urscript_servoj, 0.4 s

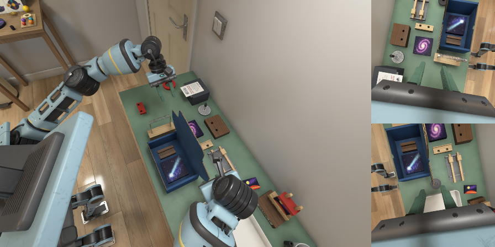R joints 148 21 -72 44 101 -105 -61, 681 -195 218, 12 35 -93, 99 0 13, 38. L joints 155 22 -96 39 -56 97 -69, 689 203 217, 11 -42 -90, -99 1 -13, 40. Torso joints 210. Base. Camera 507 -267 814, 27 45 -85, 90 -43 6
servoj([2.5810, 0.3748, -1.2542, 0.7605, 1.7606, -1.8254, -1.0691]) # right
rq_move(167) # right
servoj([2.7089, 0.3856, -1.6760, 0.6788, -0.9693, 1.6855, -1.2067]) # left
rq_move(163) # left
set_torso([0.210])
set_base([0.000, 0.000, 0.0000])

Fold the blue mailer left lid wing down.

servoj([2.5829, 0.3582, -1.2552, 0.7259, 1.7507, -1.8200, -1.1189]) # right
set_base([0.000, 0.000, 0.0001])
